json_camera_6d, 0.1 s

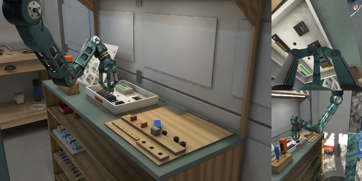R -140 -11 1427, 4 95 32, -89 -12 44, 4, tips 0 -12 152, 7 4 151, -9 5 152. Base. Camera 1389, -1 -95 -32
{"arm": {"position": [-0.140, -0.011, 1.427], "rotation": [-0.454, 0.303, -0.838, -0.890, -0.117, 0.440], "gripper": 0.004, "thumb": [0.000, -0.012, 0.152], "index": [0.007, 0.004, 0.151], "middle": [-0.009, 0.005, 0.152]}, "base": [0.000, 0.000, 0.000]}

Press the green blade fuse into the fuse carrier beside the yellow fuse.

{"arm": {"position": [-0.162, -0.018, 1.472], "rotation": [-0.454, 0.312, -0.835, -0.890, -0.121, 0.439], "gripper": 0.005, "thumb": [0.000, 0.006, 0.141], "index": [-0.011, -0.006, 0.138], "middle": [0.014, -0.009, 0.135]}, "base": [0.000, 0.000, 0.000]}
